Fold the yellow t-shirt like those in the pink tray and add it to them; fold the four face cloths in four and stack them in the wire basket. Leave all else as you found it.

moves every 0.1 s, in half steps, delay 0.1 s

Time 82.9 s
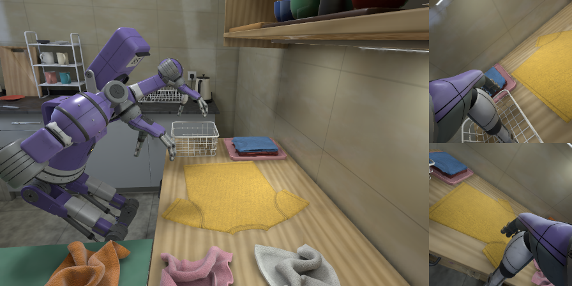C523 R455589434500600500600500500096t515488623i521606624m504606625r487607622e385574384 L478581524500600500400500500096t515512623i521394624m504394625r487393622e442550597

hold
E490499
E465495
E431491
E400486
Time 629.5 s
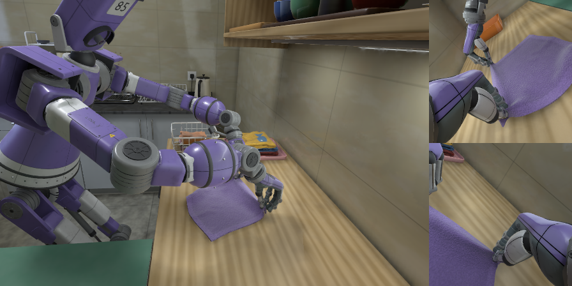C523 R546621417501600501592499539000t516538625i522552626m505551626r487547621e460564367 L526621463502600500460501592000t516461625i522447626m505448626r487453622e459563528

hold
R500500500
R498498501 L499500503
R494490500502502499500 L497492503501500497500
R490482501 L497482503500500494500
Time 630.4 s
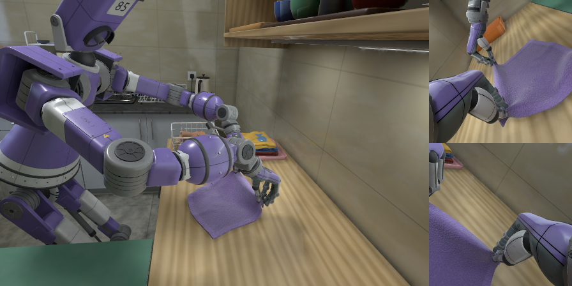C523 R542616417503600503593496537000t516538625i522552626m505551626r487547621e458563363 L526615464508600500459503591000t516461625i522447626m505448626r487453622e458561533

R469444501505506494500 L492438507497498484500e487470538
R469440501506506494500 L490438507499498484500
R469438501506506494500 L492436507499496484500
R469440501506506494500 L491438505497496484500
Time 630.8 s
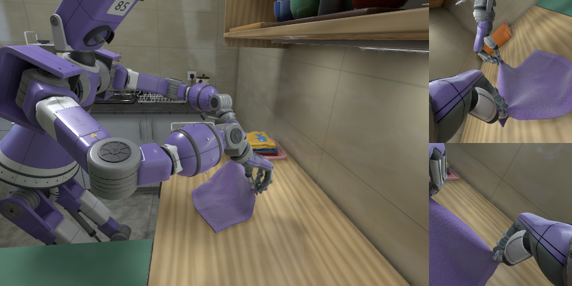C523 R536604417508599507594491532000t516538625i522552626m505551626r487547621e454560356 L525602466519598499459509590000t516461625i522447626m505448626r487453622e455555541

R469438501506506492500 L494436506497496482500
R469438501503506491500e486478475 L494436506497496484500
R473438500503508491500e489476478 L495436504497496484500
R477438501505508490500 L495436504497496484500
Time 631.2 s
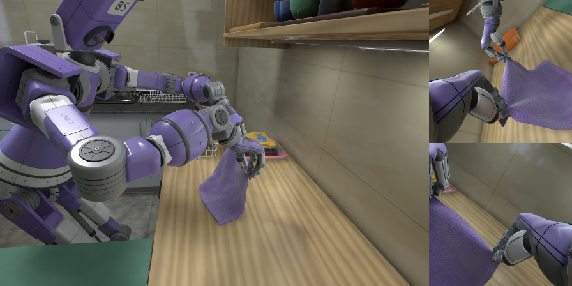C523 R530590418514598510595484527000t516538625i522552626m505551626r487547621e450557350 L523589467531595497457517589000t516461625i522447626m505448626r487453622e452551547

R482436502505508490500 L497438505498496486500
R484436501505506490500 L499438504498496486500
R485436500505506490500 L499440503498496488500e497474509
R488440502505508490500 L499442503496496489500
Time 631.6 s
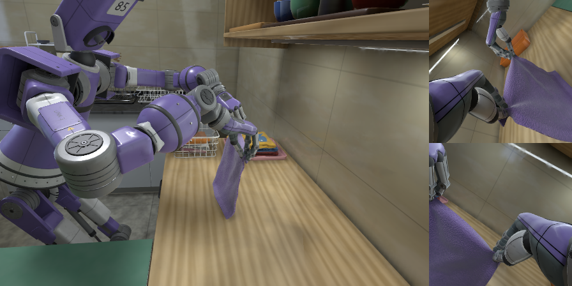C523 R526576418523597513595475521000t516538625i522552626m505551626r487547621e448553347 L523575468542591497457523587000t516461625i522447626m505447626r487453622e450547550

R492444502503508491500 L501446502497496490500
R494456502504506492500 L501458502498498492500
R496464501502504493500 L500468500498498492500
R497476499501502496500 L500476500
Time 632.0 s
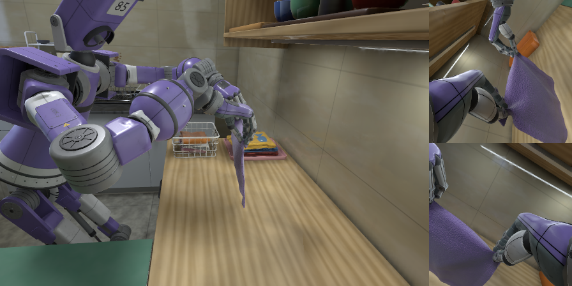C523 R524565419530594515593468515000t516538625i522552626m505551626r487547621e448550346 L523563468548587496457528586000t516461625i522447626m505447626r487453622e450543551

R500488500501500497500
R500496500 L503496501
hold
L500500500
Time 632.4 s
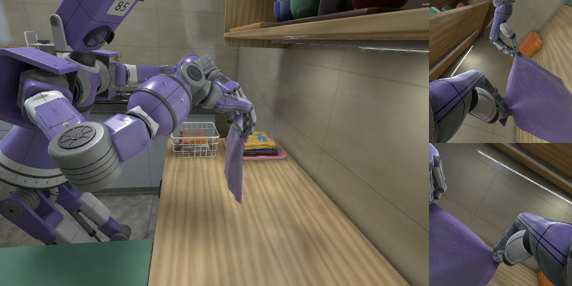C523 R524561418532593515593466514000t516538625i522552626m505552626r487547621e448549346 L524560468550586496457529585000t516461625i522447626m505447626r487453622e450542551

R500500500
hold
hold
hold
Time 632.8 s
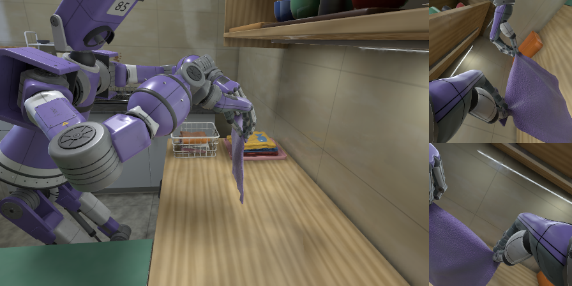C523 R524561418532593515593466514000t516538625i522552626m505552626r487547621e448549346 L524560468550586496457529585000t516461625i522447626m505447626r487453622e450542551

hold
hold
hold
hold
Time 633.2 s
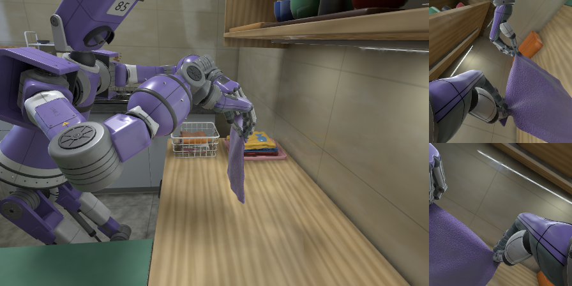C523 R524561418532593515593466514000t516538625i522552626m505552626r487547621e448549346 L524560468550586496457529585000t516461625i522447626m505447626r487453622e450542551

hold
hold
hold
hold
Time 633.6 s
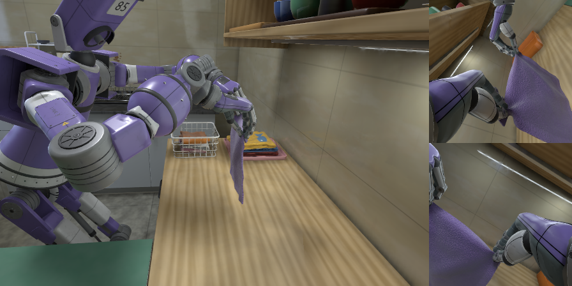C523 R524561418532593515593466514000t516538625i522552626m505552626r487547621e448549346 L524560468550586496457529585000t516461625i522447626m505447626r487453622e450542551

hold
hold
hold
hold
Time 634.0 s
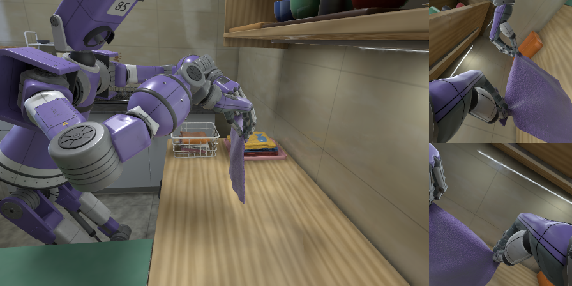C523 R524561418532593515593466514000t516538625i522552626m505552626r487547621e448549346 L524560468550586496457529585000t516461625i522447626m505447626r487453622e450542551

hold
hold
hold
hold
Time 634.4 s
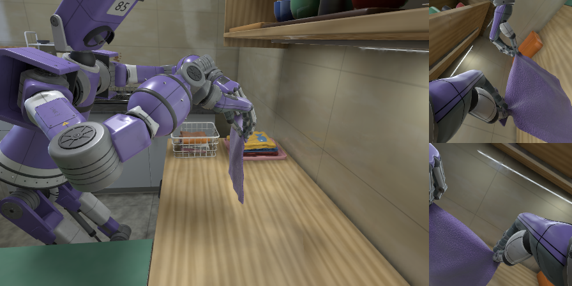C523 R524561418532593515593466514000t516538625i522552626m505552626r487547621e448549346 L524560468550586496457529585000t516461625i522447626m505447626r487453622e450542551

hold
hold
hold
hold
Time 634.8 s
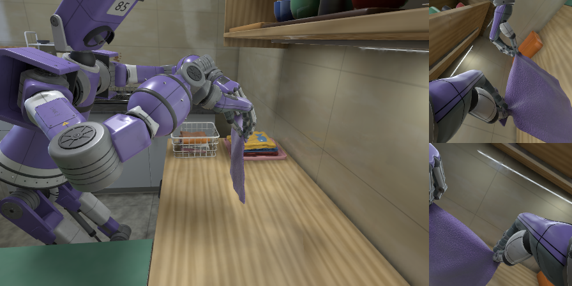C523 R524561418532593515593466514000t516538625i522552626m505552626r487547621e448549346 L524560468550586496457529585000t516461625i522447626m505447626r487453622e450542551

hold
hold
hold
hold
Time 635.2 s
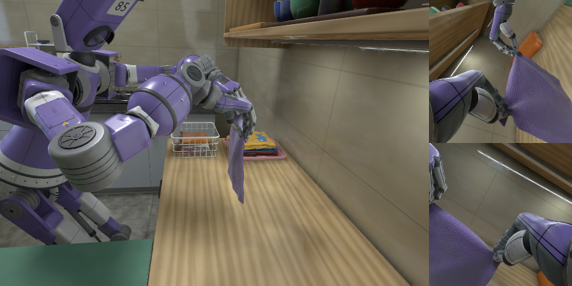C523 R524561418532593515593466514000t516538625i522552626m505552626r487547621e448549346 L524560468550586496457529585000t516461625i522447626m505447626r487453622e450542551

hold
hold
hold
hold
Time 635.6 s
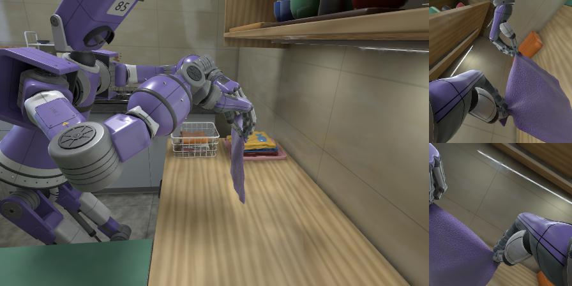C523 R524561418532593515593466514000t516538625i522552626m505552626r487547621e448549346 L524560468550586496457529585000t516461625i522447626m505447626r487453622e450542551

hold
hold
hold
R506504500 L506504500
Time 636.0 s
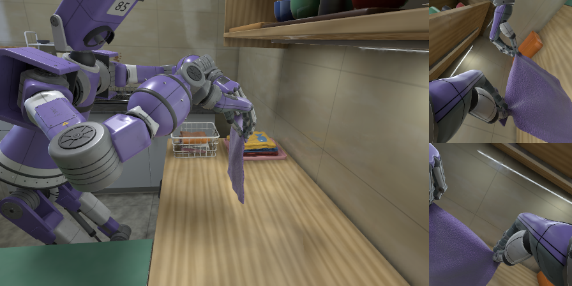C523 R524561418532593515593466514000t516538625i522552626m505552626r487547621e448549346 L524560468550586496457529585000t516461625i522447626m505447626r487453622e450542551

R513510500 L513510500
R521516500 L519516500
R525522499e504506505 L525522500499500498500
R525530500e504506507 L527530498
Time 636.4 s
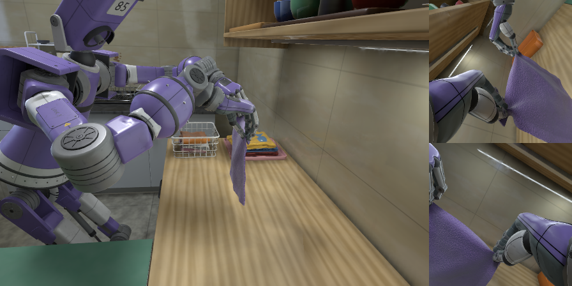C523 R526563419532594515593466514000t516538625i522552626m505552626r487547621e449550347 L526562468550586496456529585000t516461625i522447626m505447626r487453622e450543550

R523536501 L523536499
R510544499 L509544501
R492550500499500503500 L492550500
R473546500499500504500 L473546500
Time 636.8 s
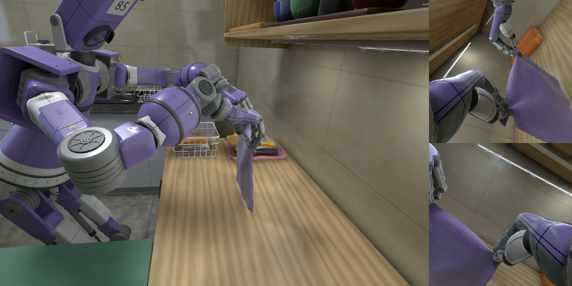C523 R531571418532594515593466514000t516538625i522552626m505552626r487547621e449553348 L530570468551586496457530585000t516461625i522447626m505447626r487453622e451547549

R460540500499500504500 L458540501
R453534498499502504500 L452536500
R452534500499500504500 L452534500
R454536500500500506500 L454534500501500502500
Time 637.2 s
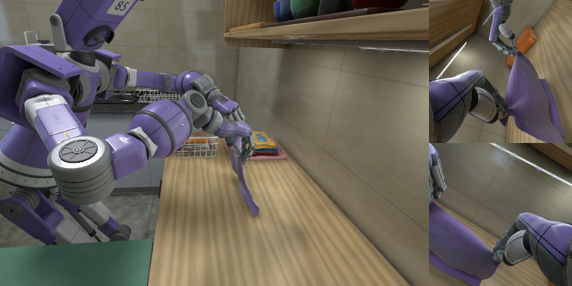C523 R523580418529595514594469514000t516538625i522552626m505551626r487547621e445556345 L523579468551586496457530585000t516461625i522447626m505447626r487453622e447552552

R454536500500500506500 L454536500e478514517
R454534500498500507500e483502486 L454536500501500504500
R454536500499500509500e483500486 L452536500
R456532501499500509500 L454534500501500504500
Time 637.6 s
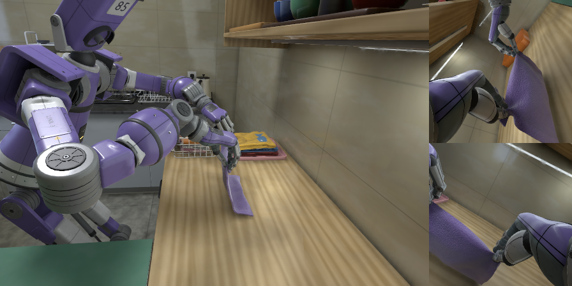C523 R513587418525596514595473514000t516538625i522552626m505551626r487547621e441558342 L513586468550587496456529585000t516461625i522447626m505447626r487453622e442556556

R454534500499500509500 L452534500
R452536500499500509500 L452534500499502504500
R454534500499500509500 L454534500499502504500
R458532501499500509500 L458534501500502506500
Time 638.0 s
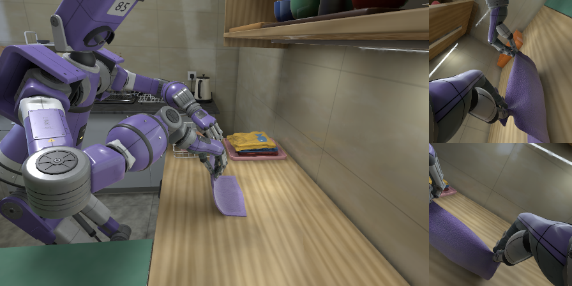C523 R503595418519597513597479515000t516538625i522552626m505551626r487547621e437559340 L502593468548588496456528585000t516461625i522447626m505447626r487453622e437560558

R462530499499500509500 L462530499
R466526500498500507500 L466524500499502504500
R473520500500500506500 L473520500499500504500
R479516500 L479516500499500504500
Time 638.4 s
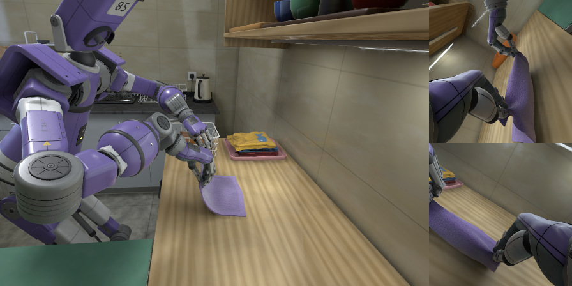C523 R494601418514598512598485515000t516538625i522552626m505551626r487547621e434561339 L494600468545589495456527586000t516461625i522447626m505447626r487453622e433563560

R483514499499500504500 L483512499
L492506500
L498502501
hold
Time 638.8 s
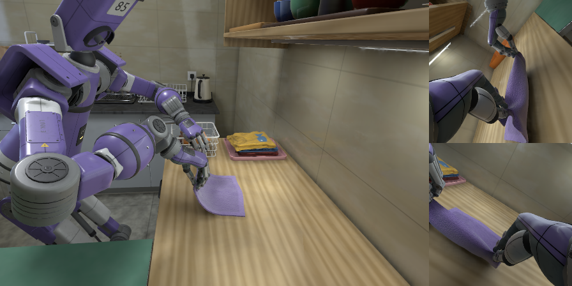C523 R491604418511599512598487515000t516538625i522552626m505551626r487547621e433561338 L490602468543590495456526586000t516461625i522447626m505447626r487453622e431564561

hold
E503500
E516500
E531500
E538500
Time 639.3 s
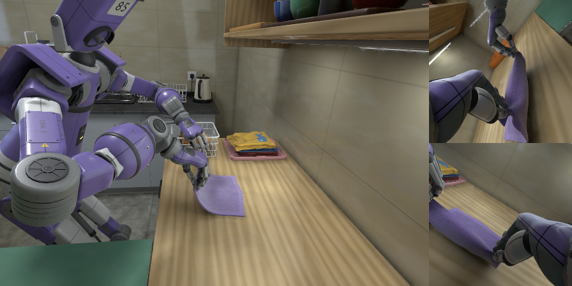C523 R491604418511599512598487515000t516538625i522552626m505551626r487547621e433561338 L490603468543590495456526586000t516461625i522447626m505447626r487453622e431564561

E529500
hold
hold
hold
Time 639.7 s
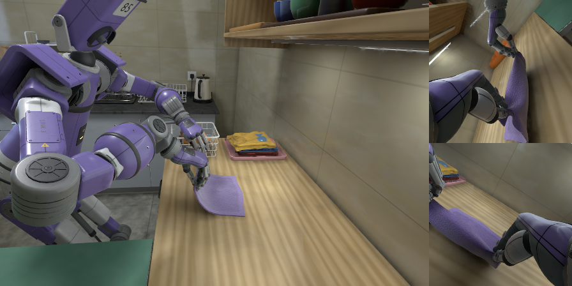C523 R491604418511599512598487515000t516538625i522552626m505551626r487547621e433561338 L490603468543590495456526586000t516461625i522447626m505447626r487453622e431564561

hold
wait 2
R506500501 L506502501500502502500
R514502500501500504500 L514502500499504506500
R522504501499500506500 L524502500499506508500
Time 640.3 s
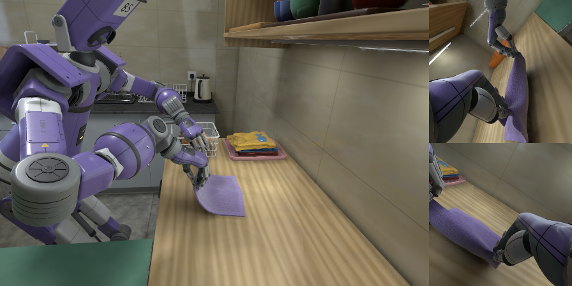C523 R491604418511599512598487515000t516538625i522552626m505551626r487547621e433561339 L491603468543590495456526586000t516461625i522447626m505447626r487453622e431564561

R528504500499502506500 L528504500498506510500
R532506499499502508500 L535506501498508512500
R536508499498502510500e525496516 L540508500496510513500e531474489
R540510500498502510500 L545512501496510515500
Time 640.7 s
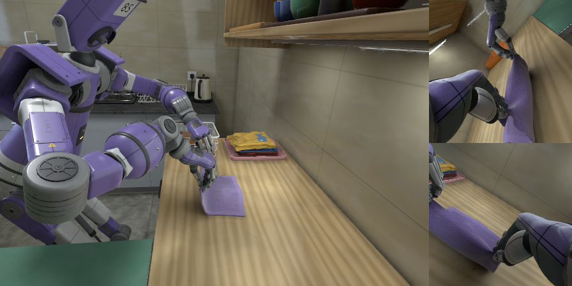C523 R496605418506599511599493514000t516538625i522552626m505551626r487547621e436562341 L496604468535593492459524588000t516461625i522447626m505448626r487453622e435561559

R542514500498502510500 L547514501498510514500
R540518498497502509500 L544516499498510514500
R540518498497504507500 L544518497500512514500
R538522498497504507500 L542520498500512514500
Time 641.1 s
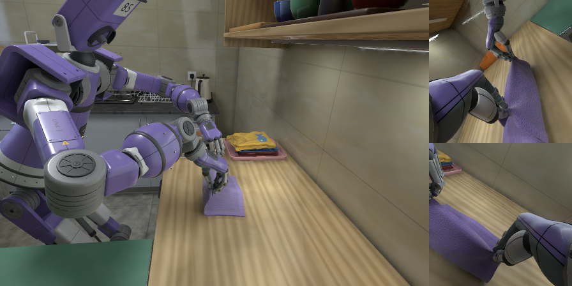C523 R505608418498600509599500513000t516538625i522552626m505551626r487547621e442562345 L506607468525596488463521590000t516461625i522447626m505448626r487453622e442556555

R538524498497502507500 L540522500500512514500
R534526499499502506500 L538526500500512512500
R532526499499504504500 L536530499502514512500
R530530499496504503500 L532532497502514512500
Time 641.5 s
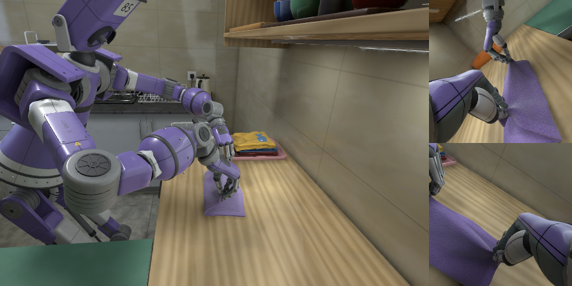C523 R513613418493600508599506510000t515538625i522552626m505551626r487547621e446564350 L514612468513598486469518594000t516461625i522447626m505448626r487453622e449558547

R530532499496504501500 L530534497502514512500
R526532500496502501500 L528536500503512510500
R522532499496502501500 L524534500503512508500
R516530500498502498500e508506513 L518532499503510506500
